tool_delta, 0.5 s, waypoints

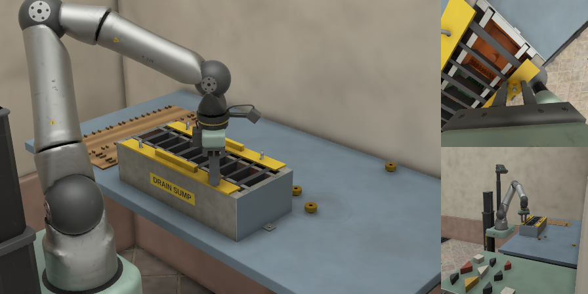R -24 655 1269, 0 100 0, 2 0 -100, 28. Base. Camera 777, -1 42 91, 100 2 0

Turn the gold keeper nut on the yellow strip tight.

R499500500500500500515 B500500500
